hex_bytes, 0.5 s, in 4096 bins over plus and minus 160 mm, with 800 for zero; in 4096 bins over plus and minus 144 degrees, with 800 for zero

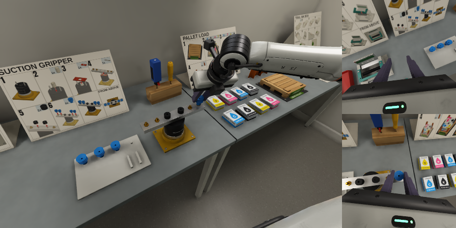R 112 358 468, -13 87 48, 97 1 24, 32. L -513 310 144, -13 84 53, 97 0 24, 55. Base. Camera 522, 0 69 72, 100 0 0

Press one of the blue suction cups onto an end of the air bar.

800800800800800800A2D800800800800800800926800800800
